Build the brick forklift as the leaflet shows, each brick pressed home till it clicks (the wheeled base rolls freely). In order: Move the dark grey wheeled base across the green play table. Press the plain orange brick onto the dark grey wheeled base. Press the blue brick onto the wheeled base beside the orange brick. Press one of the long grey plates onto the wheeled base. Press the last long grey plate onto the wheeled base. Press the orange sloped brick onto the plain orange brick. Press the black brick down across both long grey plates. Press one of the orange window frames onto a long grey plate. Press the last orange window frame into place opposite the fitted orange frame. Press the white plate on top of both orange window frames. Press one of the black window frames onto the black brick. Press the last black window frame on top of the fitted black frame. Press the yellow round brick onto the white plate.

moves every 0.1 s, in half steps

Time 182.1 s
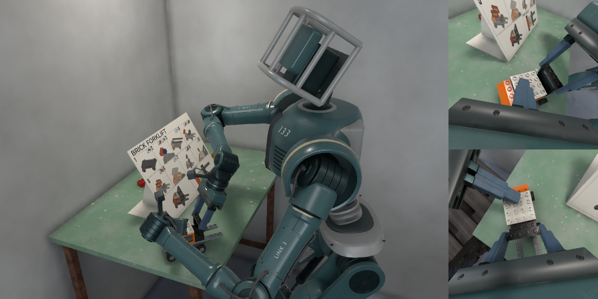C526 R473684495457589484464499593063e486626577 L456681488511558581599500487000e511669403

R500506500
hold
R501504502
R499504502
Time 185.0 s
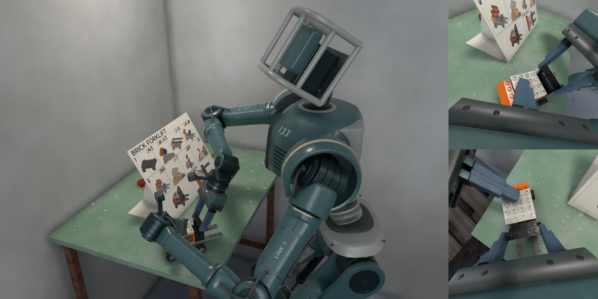C526 R473686495456588483464500593070e487627578 L456681488511558581599500487000e511669403

hold
hold
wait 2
R500476500
R500448500
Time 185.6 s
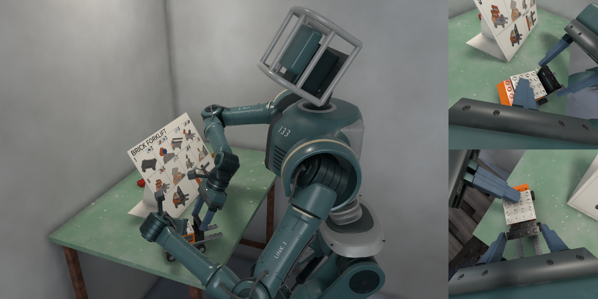C526 R473683495456588483464500593072e487626578 L456681488511558581599500487000e511669403

R498418501e493448504
R498400501e493436504
R500388500e496432501 Le499500502
R500386500499500498510e498434501 Le499500502
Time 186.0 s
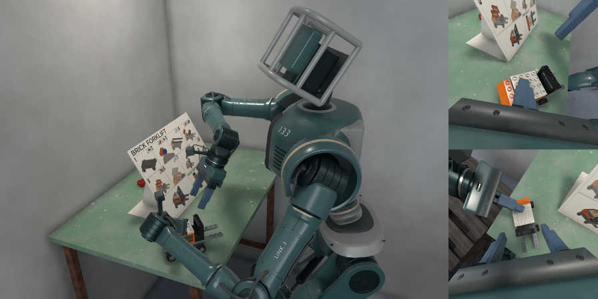C526 R473661495456588483464500593072e485615578 L456681488511558581599500487000e511669403

R501386502
R500388506502500499500
R498396523502498499500
R499408546500496500500
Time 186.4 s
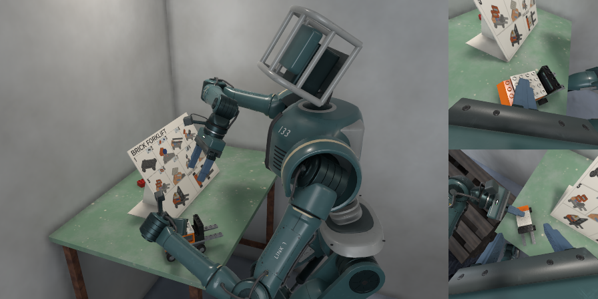C526 R473639498457589483463500593082e487602580 L456681488511557581599500487000e511669403

R498434580500492500500
R498460601500490500500
R497482611500490500500
R497494613500490500500
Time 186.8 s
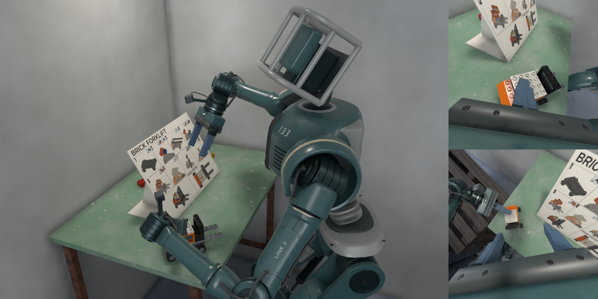C526 R473631519458589479457501590082e499601599 L456681488511558581599500487000e511669403

R496498616502490501500e601522604
R494498616501490502500
R492496615501488502500
R489496613501488502500
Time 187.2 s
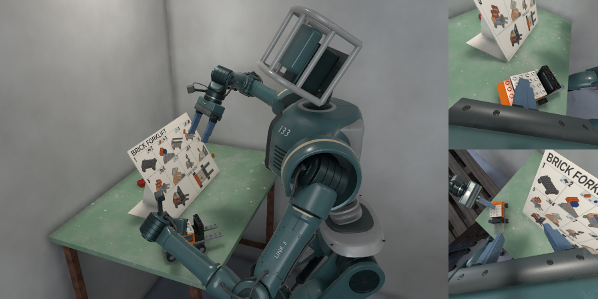C526 R473630543459588476449501586082e521607618 L456681488511558581599500487000e511669403

R485494615499488504500
R483492615499488504500
R483488613497488505500
R480488610497488505500
